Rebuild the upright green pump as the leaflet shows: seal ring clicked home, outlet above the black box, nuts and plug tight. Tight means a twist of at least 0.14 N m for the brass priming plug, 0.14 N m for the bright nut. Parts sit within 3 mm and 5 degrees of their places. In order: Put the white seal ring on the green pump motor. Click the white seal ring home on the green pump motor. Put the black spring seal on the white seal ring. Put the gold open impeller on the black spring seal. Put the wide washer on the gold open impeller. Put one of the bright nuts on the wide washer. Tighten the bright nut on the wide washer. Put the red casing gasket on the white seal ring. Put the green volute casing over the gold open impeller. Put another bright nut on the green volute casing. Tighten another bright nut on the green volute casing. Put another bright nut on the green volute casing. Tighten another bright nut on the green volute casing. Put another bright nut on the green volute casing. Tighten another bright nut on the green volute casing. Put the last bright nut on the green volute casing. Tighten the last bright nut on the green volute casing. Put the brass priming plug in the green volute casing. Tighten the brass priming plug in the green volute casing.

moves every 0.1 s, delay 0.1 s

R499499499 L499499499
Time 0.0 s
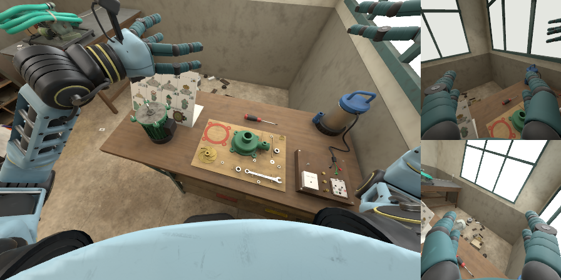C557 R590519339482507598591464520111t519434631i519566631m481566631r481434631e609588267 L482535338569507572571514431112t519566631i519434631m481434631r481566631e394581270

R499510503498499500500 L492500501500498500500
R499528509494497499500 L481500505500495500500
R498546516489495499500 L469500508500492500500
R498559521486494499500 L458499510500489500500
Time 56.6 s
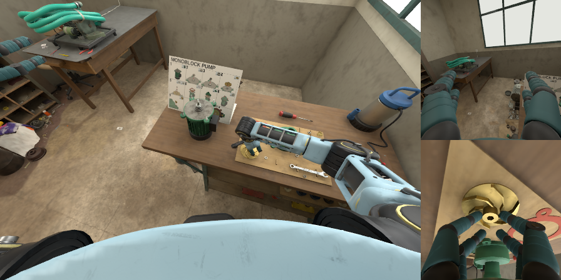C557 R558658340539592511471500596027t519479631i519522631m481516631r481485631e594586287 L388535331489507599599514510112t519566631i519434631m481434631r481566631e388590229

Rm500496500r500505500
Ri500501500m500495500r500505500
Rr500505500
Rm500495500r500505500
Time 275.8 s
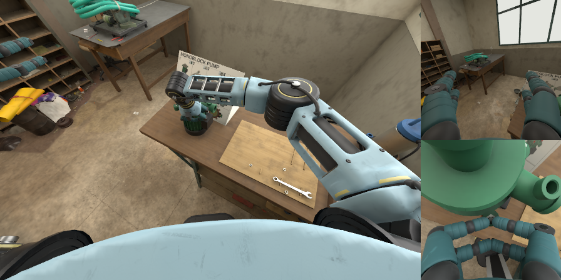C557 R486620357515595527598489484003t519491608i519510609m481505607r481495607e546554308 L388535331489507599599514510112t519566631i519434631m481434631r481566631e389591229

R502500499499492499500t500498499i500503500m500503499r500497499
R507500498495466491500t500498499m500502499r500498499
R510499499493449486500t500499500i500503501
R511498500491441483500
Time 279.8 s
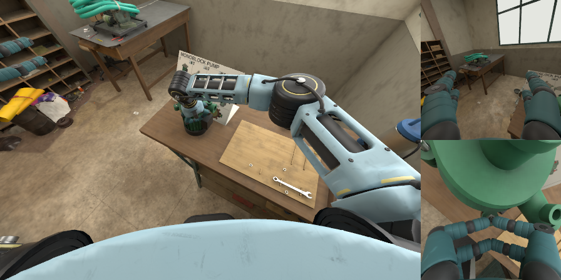C557 R488619357515595527594478528002t519491608i519510610m481504606r481495606e548552309 L388535331489507599599514510112t519566631i519434631m481434631r481566631e389591229

R492502499508556517500t500512490i500480480m500484485r500516486e489511498
R494501500506543513500t500505496i500492494m500494495r500506495e493510497
R497501500504522507500t500499500i500501501m500501500r500499500e494503499
R502500499499492498500t500497500i500504501m500503500r500497500
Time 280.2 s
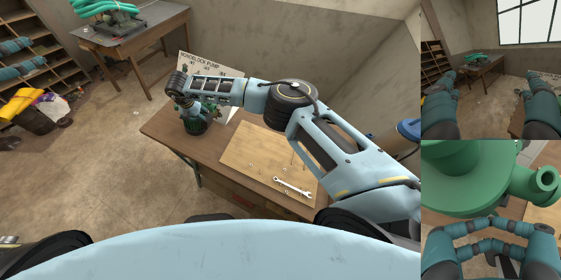C557 R485619357515595527596493472003t519490609i519509609m481506607r481494607e545555308 L388535331489507599599514510112t519566631i519434631m481434631r481566631e389590229

R507500498495466491500t500498499r500498499
R510499499492449486500t500499500i500503501m500501499
R511498500491441484500
R511497501491438483500
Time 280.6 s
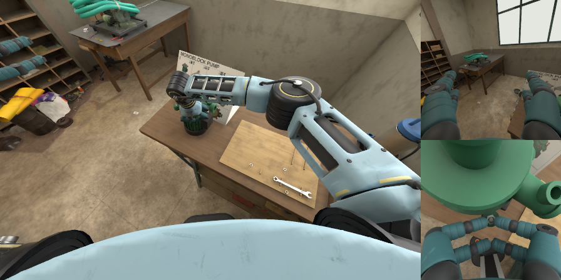C557 R487619357514595527598483508008t519488608i519513610m481508607r481492606e547554308 L388535331489507599599514510112t519566631i519434631m481434631r481566631e389590229

R511497503491441483500t500504501i500494499m500497502r500502503
R508497502494457488500t500500501
R505498502496475493500i500494499r500503502
Rt500503497i500494495m500497497r500503497
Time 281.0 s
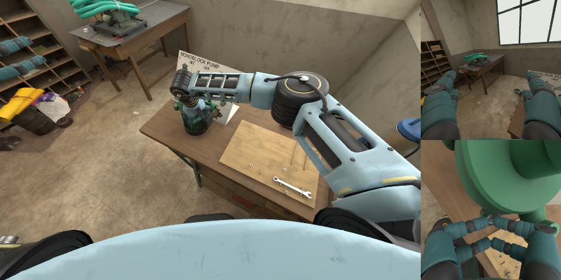C557 R490618358514595527572471563004t519489609i519510610m481506609r481493609e549551309 L388535331489507599599514510112t519566631i519434631m481434631r481566631e389590229

R501500499500499500500t500511492i500486487m500487488r500513488
R498501497503517505500t500516486i500479477m500481478r500519478
R495502496506537510500t500516485i500477473m500480477r500520477
R493502495508552515500t500516485i500476472
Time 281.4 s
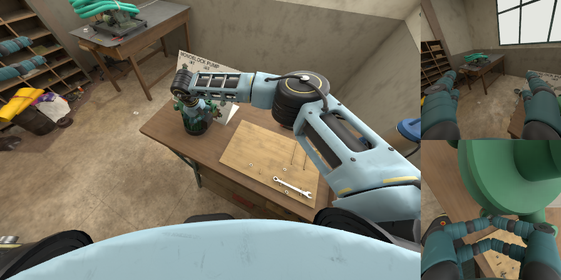C557 R489619358514595527576472558002t519491608i519510610m481504607r481495607e549551309 L388535331489507599599514510112t519566631i519434631m481434631r481566631e389590229

R492502496509559517500m500481479r500519479
R491502498509562518500
R491501499508559517500t500513489i500480480m500484485r500516485
R493501500506544513500t500505497i500492495m500494496r500506496
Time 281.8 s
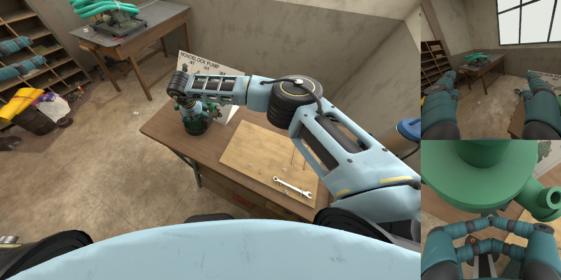C557 R487619357515595527599485499002t519490608i519509610m481504606r481495606e547553309 L388535331489507599599514510112t519566631i519434631m481434631r481566631e388590229

R497501500504522507500t500499499i500501500m500501500r500499500
R502500499499492498500t500497499i500503500m500503499r500497499
R506500498495466491500m500502499r500498499
R510499499492449486500t500499500i500503501
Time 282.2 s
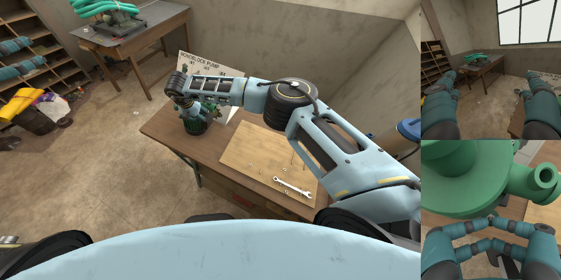C557 R486619357515595527597491479005t519489608i519510609m481507607r481493607e545554308 L388535331489507599599514510112t519566631i519434631m481434631r481566631e388590229

R511498500491441484500t500501500
R512497502491438483500
R511497503491441483500t500504501i500495499m500497502r500503502
R507497502494457488500i500494499
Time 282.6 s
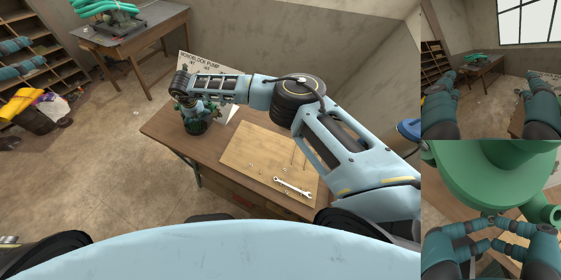C557 R489619357514595527584474548006t519489608i519512610m481507607r481492607e549552309 L388535331489507599599514510112t519566631i519434631m481434631r481566631e389590229

R505498501496475493500t500499501m500497502r500503502
Rt500502498i500494495m500497497r500503497
R502500499500499500500t500509493i500485486m500487488r500513488
R498501497503518505500t500515487i500479476m500480478r500520478
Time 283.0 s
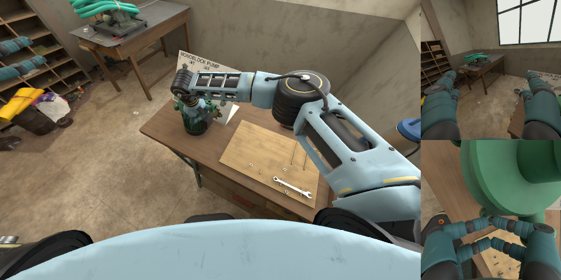C557 R490619358514595527570471565003t519490608i519509610m481506609r481494609e549551309 L388535331489507599599514510112t519566631i519434631m481434631r481566631e389590229

R496502496506537510500t500516485i500477472m500480476r500520476
R493502495508552515500i500476472r500520478
R492502496509559517500m500480478
R491502497509561518500t500516486
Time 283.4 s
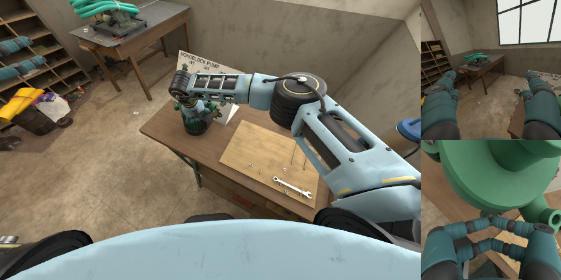C557 R488619357515595527592477532002t519491608i519509610m481504607r481495607e548552309 L388535331489507599599514510112t519566631i519434631m481434631r481566631e389590229

R491502499509559517500t500513490i500480480m500484485r500516485
R493501500506544513500t500505496i500492494m500494495r500506495
R497501500503522507500t500499499i500501500m500501500r500499500
R502500499499492499500t500497499i500503500m500503499r500497499
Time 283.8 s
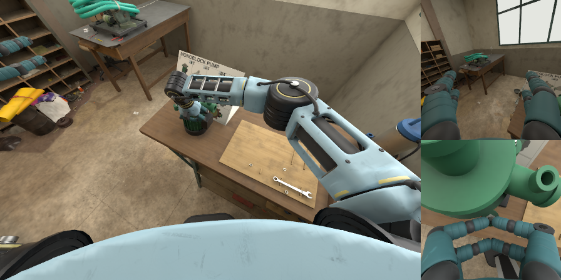C557 R485619357515595527596492474003t519490609i519509609m481505607r481495607e545554308 L388535331489507599599514510112t519566631i519434631m481434631r481566631e389590229

R507500498495466491500m500502499r500498499
R510499499493449486500t500499500i500503501
R511498500491441483500t500501500
R511497501491438482500
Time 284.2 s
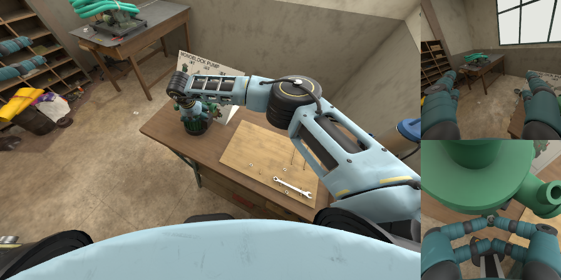C557 R487619357515595527597481516007t519488608i519512610m481507607r481492607e547553308 L388535331489507599599514510112t519566631i519434631m481434631r481566631e389590229

R510497503491440483500t500504501i500495499m500497502r500503502
R508497502493456488500
Rt500504501i500494499m500497502r500503502
R503499500t500502498i500494495m500497497r500503497
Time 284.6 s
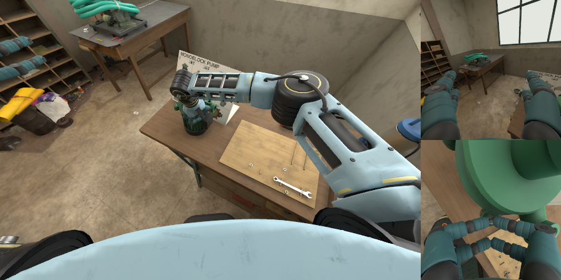C557 R490619358514595527572471563003t519491609i519511611m481506609r481493609e549551309 L388535331489507599599514510112t519566631i519434631m481434631r481566631e389590229

R502500500500500500500t500508493i500485486m500487488r500513488
R499501498503518505500t500513487i500478475m500480478r500519478
R496502496506537510500t500515486i500476472m500480476r500520477
R493502496508552515500m500480477r500520478
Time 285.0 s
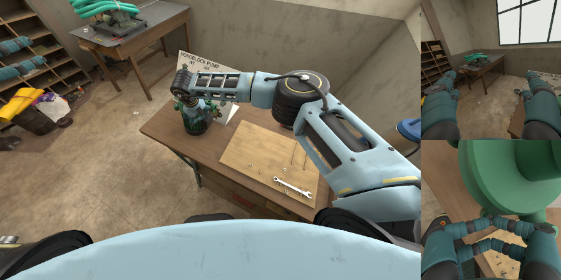C557 R489619357515595527580473553002t519491608i519510610m481504607r481495606e549551309 L388535331489507599599514510112t519566631i519434631m481434631r481566631e389590229

R492502496509559517500m500480478
R491502498509562518500e489512497
R492502499509559517500t500512490i500480480m500484484r500516485
R494501500506544513500t500505496i500492494m500494495r500506495
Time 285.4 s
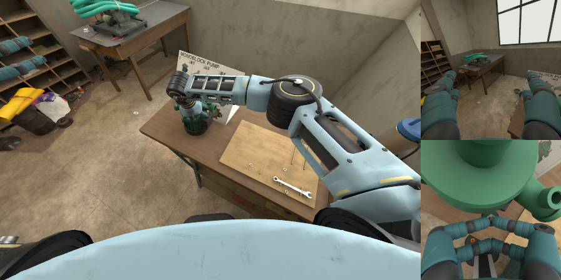C557 R487619357515595527599485499002t519491608i519510610m481504607r481495606e547553309 L388535331489507599599514510112t519566631i519434631m481434631r481566631e389590229

R497501500504525508500t500499500i500501501m500501500r500499500
R499501499502511504500t500497500i500504501m500503500r500497500
hold
R501500499t500499500
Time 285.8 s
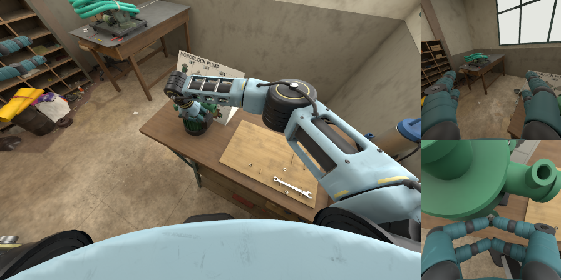C557 R485620357515595527595494469007t519489608i519512610m481507608r481492607e545555308 L388535331489507599599514510112t519566631i519434631m481434631r481566631e388590229

hold
Ri500501500
hold
R502499499499497499500i500499500m500503501r500498501
R504499498497481495500i500499499m500504501r500497501
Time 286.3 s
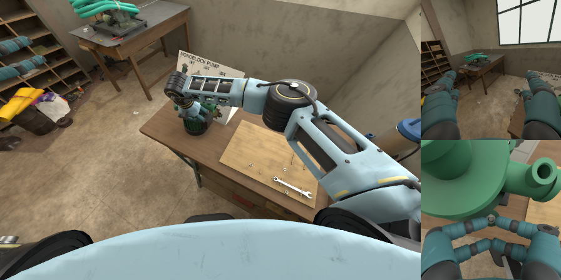C557 R485619357515595527595494469008t519489608i519514610m481508607r481492607e545555308 L388535331489507599599514510112t519566631i519434631m481434631r481566631e389590229

R507499498494462490500t500499500
R510498499492448485500i500499499m500502501r500498501
R512498500491441483500t500499501m500501501
R511497501491438483500r500499501
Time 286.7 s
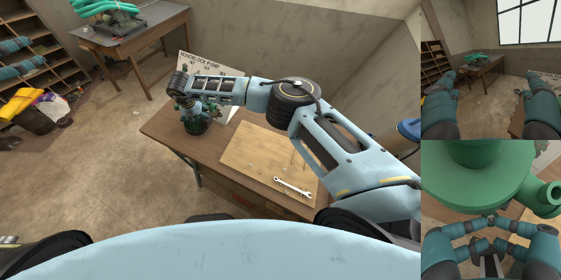C557 R487619357515595527598483508008t519488608i519513609m481511608r481489608e547554308 L388535331489507599599514510112t519566631i519434631m481434631r481566631e389590229

R510497503491441484500t500504501i500495500m500495501r500504501
R507498502494457488500t500505500m500495500
R505498501496475493500t500505500i500495500m500495500r500505501
Rt500501499i500499499r500503500
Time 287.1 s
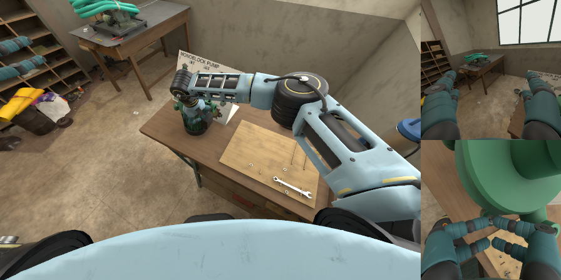C557 R490619358514595527572471563003t519491610i519511611m481507609r481492609e549552309 L388535331489507599599514510112t519566631i519434631m481434631r481566631e388590229

R502500500500499500500t500506494i500488490m500491492r500509492
R499501498503518505500t500511490i500482482m500485485r500515485
R496502496506537511500
R494502496508552515500i500481482m500486487r500514487
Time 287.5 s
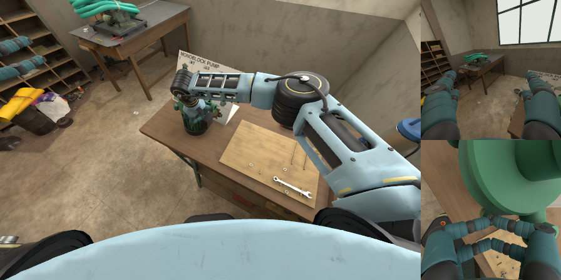C557 R489619357514595527580473553002t519491608i519510610m481505607r481495607e549552309 L388535331489507599599514510112t519566631i519434631m481434631r481566631e388590229

R492502496509559517500t500512491i500480481m500486487
R491502498509562518500m500485487r500514487
R492502499508559517500t500510493i500484486m500488490r500511490
R494501500506544513500t500504497i500494496m500496497r500504497
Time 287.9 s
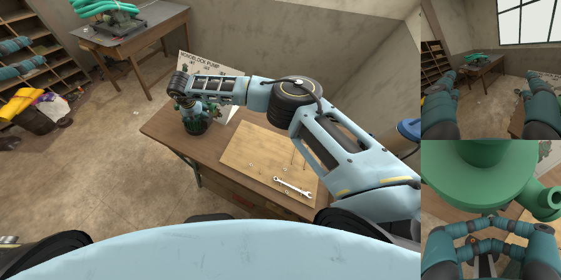C557 R487619357515595527599485499002t519491609i519510610m481505607r481495607e547554309 L388535331489507599599514510112t519566631i519434631m481434631r481566631e389590229

R498501500503522507500t500499499i500502500m500501500r500499500
R503501499499492498500t500497499i500504500m500503500r500497500
R507500498495466491500i500504501
R510499499493449486500
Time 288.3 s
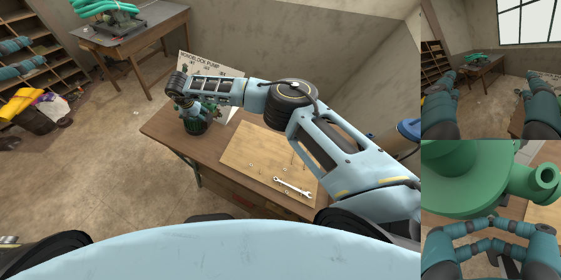C557 R486620357515595527597491479006t519489608i519512609m481507608r481492607e545555308 L388535331489507599599514510112t519566631i519434631m481434631r481566631e389590229

R511497500491441484500i500501501
R511497501491438482500
R510497503491441483500t500504501i500494499m500497502r500503502
R507497502493457488500t500499501
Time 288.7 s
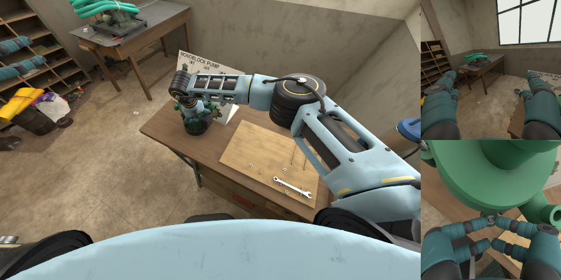C557 R489619357515595527584474548007t519488609i519512610m481507608r481492607e549552309 L388535331489507599599514510112t519566631i519434631m481434631r481566631e388590229

Ri500494499m500497502r500503502
R503499500498489497500t500503498i500495496m500497497r500503497
R501500499500499500500m500496496
R498501497503517505500t500505497i500495495m500495495r500505495
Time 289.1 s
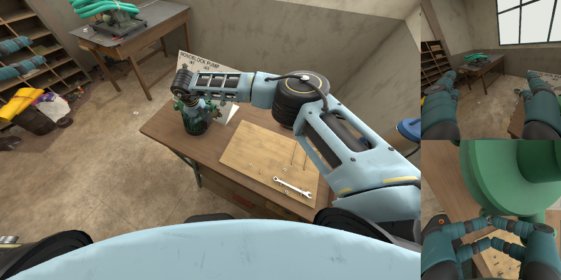C557 R490619358514595527570471565003t519490608i519509610m481506609r481493608e549551309 L388535331489507599599514510112t519566631i519434631m481434631r481566631e388590229

R495501495506537510500t500504498i500493495
R493502495508552515500i500492494m500495496r500505496
R492502496509559517500m500494496r500506496
R491502497509562518500t500504498i500491493
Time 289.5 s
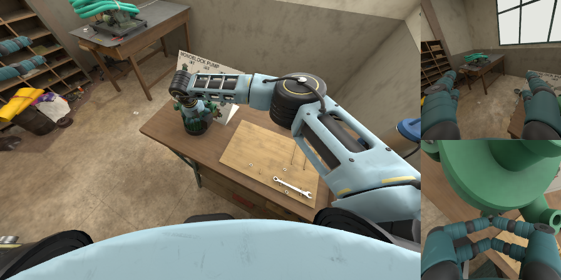C557 R488619357514595527592477532003t519490608i519510610m481505608r481494608e548552309 L388535331489507599599514510112t519566631i519434631m481434631r481566631e388590229

R491501499509559517500t500503498i500493495m500495497r500505497
R493501500506544512500t500501499i500498498m500498499r500502499
R497500499503522506500t500499500i500501501m500501500r500499500
R502500499499492498500t500497500i500503501m500503500r500497500
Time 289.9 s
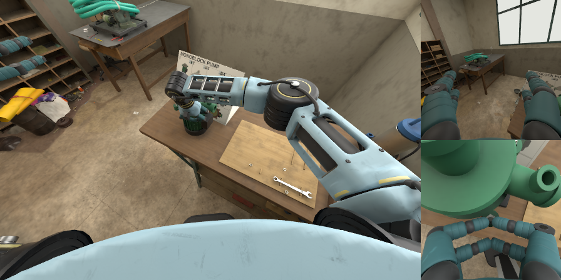C557 R485619357515595527596493472003t519490608i519510609m481506608r481493608e545554308 L388535331489507599599514510112t519566631i519434631m481434631r481566631e388590229

R507500498495466491500
R510499499493449486500t500500499
R511498500491441483500t500501500
R512497502491438482500i500501500
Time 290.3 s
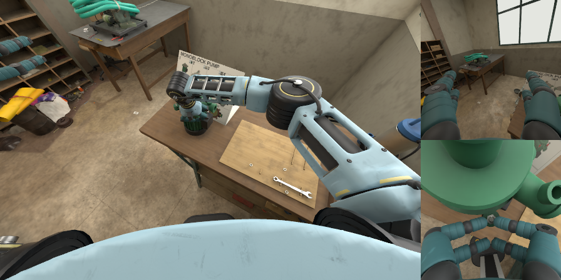C557 R487619357514595527598483508007t519488608i519512610m481508608r481491608e547554308 L388535331489507599599514510112t519566631i519434631m481434631r481566631e389590229

R510497503491441483500t500504501i500495499m500496501r500504501
R507497502493457488500t500502501i500494499
R505498501t500499501r500504501
R503499500498489497500t500503497i500494495m500496496r500504496
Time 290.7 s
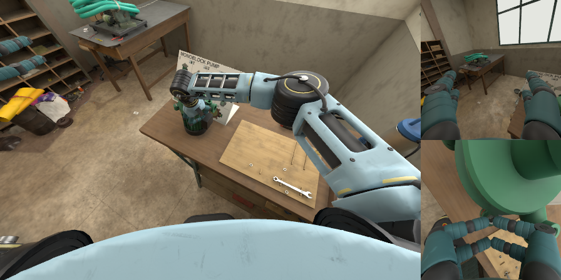C557 R490619358515595527574471561004t519490609i519510610m481506610r481493609e549551309 L388535331489507599599514510112t519566631i519434631m481434631r481566631e388590229

R501500499500499500500t500510492i500485486m500487487r500513487
R499501497503517505500t500515486i500479476m500480477r500520477
R496502496506537511500t500516485i500477472m500479475r500520476
R493502495508552515500m500480477r500520478
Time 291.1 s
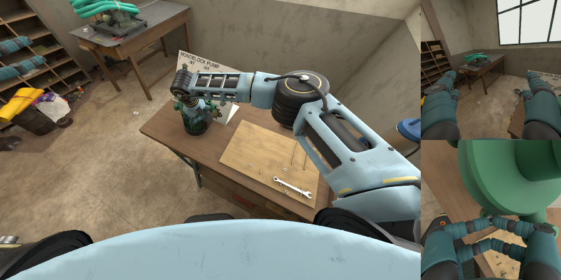C557 R489619357515595527580473553002t519491608i519510610m481504607r481495607e549552309 L388535331489507599599514510112t519566631i519434631m481434631r481566631e388590229

R492502496509559517500t500516486m500480478
R491502498509562518500
R491502499509559517500t500513490i500480480m500484484r500516485
R494501500506544513500t500505496i500492494m500494495r500506495
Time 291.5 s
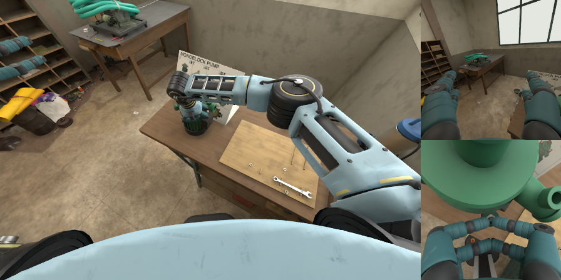C557 R487619357515595527599485499002t519491608i519509610m481504607r481495607e547553309 L388535331489507599599514510112t519566631i519434631m481434631r481566631e388590229

R497501500503522507500t500499499i500501500m500501500r500499500
R502500499499492498500t500497500i500503501m500503500r500497500
R507500498495466491500t500498500
R510499499492449486500t500499500i500503501
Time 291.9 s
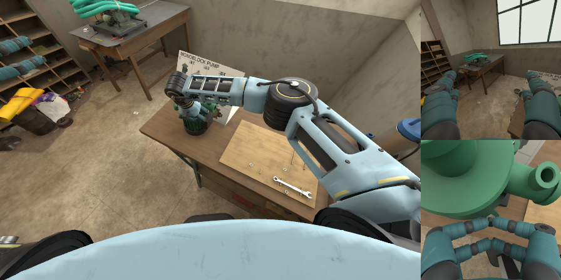C557 R486620357515595527598489484006t519488608i519511609m481507608r481492607e546554308 L388535331489507599599514510112t519566631i519434631m481434631r481566631e389590229

R511498500491441483500t500501500
R511497502491438483500
R510497503491440483500
R508497502493456488500
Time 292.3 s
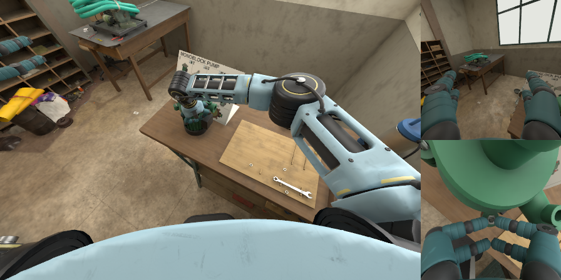C557 R489619357515595527584474548007t519489608i519513610m481508607r481492607e549552309 L388535331489507599599514510112t519566631i519434631m481434631r481566631e389590229

R505498501
hold
Rm500503500r500498500
R501499499500499500500r500498501
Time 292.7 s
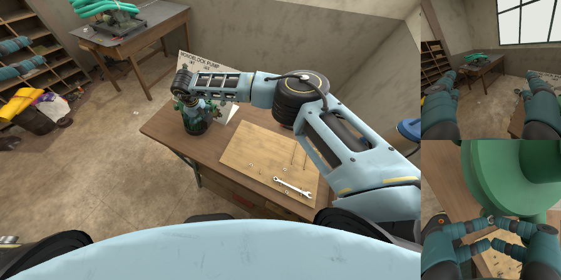C557 R490619358514595527570471566007t519489608i519513610m481508607r481492607e549551309 L388535331489507599599514510112t519566631i519434631m481434631r481566631e389590229

Rr500498501
Rt500504501i500494499m500497502r500503502
hold
Rt500502500i500494499r500504501
